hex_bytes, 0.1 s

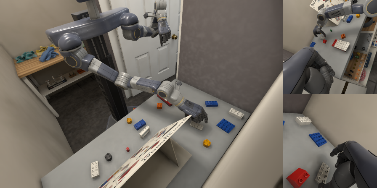R 214 606 423, 24 96 -13, 84 -27 -47, 49, tips 15 4 123, 15 93 125, 6 43 74, -10 41 66, -22 39 59. L 94 390 912, 0 100 0, -7 0 100, 0, tips 21 -44 80, 17 -48 125, 6 -43 75, -10 -41 66, -23 -38 59. Base. Camera 651, -9 67 73, 99 13 0

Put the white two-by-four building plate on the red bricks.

7DD7D88158497E7862A1D8068337B68067C47AF800800800800800800800800800800800800800800800FFF800800800800800800800800800800800800800800800800800800
